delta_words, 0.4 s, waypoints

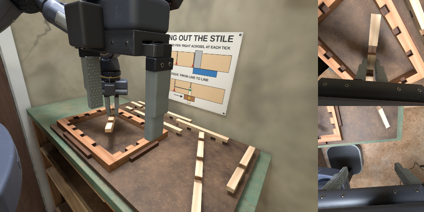R -47 83 191, 0 100 0, 76 0 -65, 110. L -158 241 539, -1 100 0, 99 1 15, 17. Base. Camera 341, 2 36 93, 100 -5 0

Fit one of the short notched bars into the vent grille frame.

R right 0 L left 32 down 2 away 30 cw 26 close 17 B500500500
